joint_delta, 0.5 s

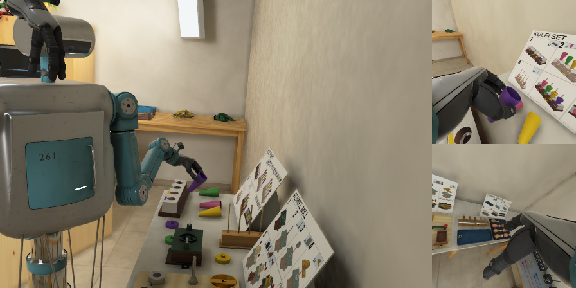R joints 121 32 -60 90 82 -115 54, 438 -177 611, 0 0 -100, 100 0 0, 96, tips 15 -12 123, 21 106 124, 4 106 125. L joints 14 0 118 124 28 -81 15, 27 640 147, 62 29 -73, 44 -90 2, 36, tips 15 -21 124, 21 -73 125, 4 -71 125. Torso joints 430. Base. Camera 1221 -502 662, -68 70 -21, 70 71 7

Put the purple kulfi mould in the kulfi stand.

R501500500499500499500500 L475481684422834393399486t501482496i500512497m500506498 B500500500
